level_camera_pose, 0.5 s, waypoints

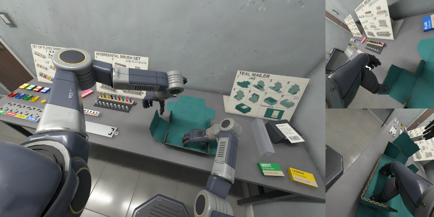R 170 644 302, 0 100 2, -97 -1 24, 80, tips 15 -2 124, 21 94 125, 4 93 124, -12 94 122, -27 93 108. L -37 479 433, -4 99 -11, 71 -5 -71, 68, tips 15 -5 124, 21 -87 125, 4 -91 126, -12 -90 122, -27 -85 109. Base. Camera 661, 0 74 67, 100 0 0
R542661326500600502403499524080t500500500i500500500m500500500r500500500l500500500 L491620358496599489571495429068t500500500i500500500m500500500r500500500l500500500 B500500500

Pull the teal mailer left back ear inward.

R543665325500600500403500524077t500503501m500500501l499502499 L496619364497600496510496401042t500488500i500513500m500514500r500516500l500508500
